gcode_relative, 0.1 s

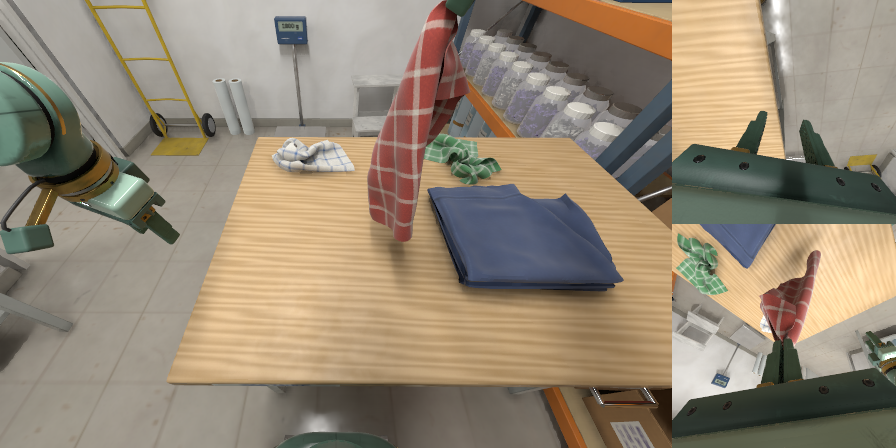R 507 -119 1211, 36 21 -91, -83 52 -21, 3. L 442 287 941, 17 0 -99, 33 94 5, 47. Base. Head 0 50. Camera 195 0 1251, 64 0 -77, 0 -100 0

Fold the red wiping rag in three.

T1 G91 G1 X0.0 Y0.0 Z0.0 A0.0 B0.0 C0.0 S5.0
